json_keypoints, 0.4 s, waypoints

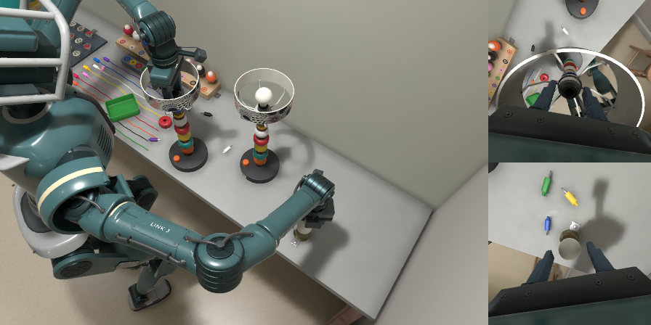R 502 -431 74, 0 0 -100, 85 -53 0, 64. L 340 -15 299, 0 0 -100, -68 -73 0, 50. Base. Camera 159 -678 1026, 27 45 -85, 85 -52 -1
{"right": {"points": [502.2, -430.8, 193.7, 466.8, -408.5, 73.7, 537.6, -453.2, 73.7]}, "left": {"points": [340.5, -14.5, 418.9, 316.3, -40.5, 299.0, 364.5, 10.9, 298.8]}, "base": [0.0, 0.0, 0.000]}

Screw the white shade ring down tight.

{"right": {"points": [502.4, -430.6, 193.7, 467.0, -408.3, 73.7, 537.7, -453.0, 73.7]}, "left": {"points": [340.3, -14.1, 418.7, 344.3, -49.2, 298.8, 336.5, 20.8, 298.6]}, "base": [-0.1, 0.0, 0.000]}
